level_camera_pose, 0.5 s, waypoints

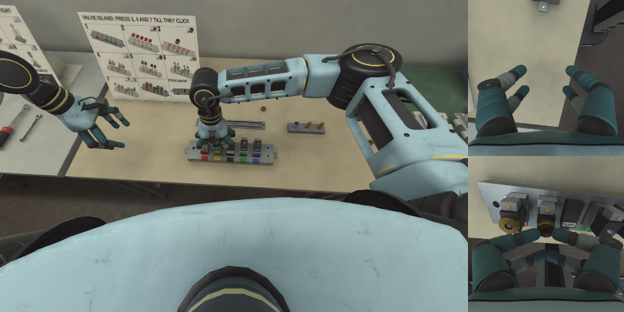R -58 476 238, 1 99 -15, 100 -1 6, 14, tips 19 -15 108, 19 15 108, -19 6 108, -19 -6 108. L -349 404 245, 22 98 2, 7 0 -100, 58, tips 19 37 131, 19 -37 131, -19 -36 131, -19 37 131. Base. Camera 570, 0 92 40, 100 0 0
R485619310501599485600499506014t500500500i500500500m500500500r500500500 L413601311522598502507500400058t500500500i500500500m500500500r500500500 B500500500

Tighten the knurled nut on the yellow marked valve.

R480620313486599493545500411000t500503499i500495498m500496498r500504498
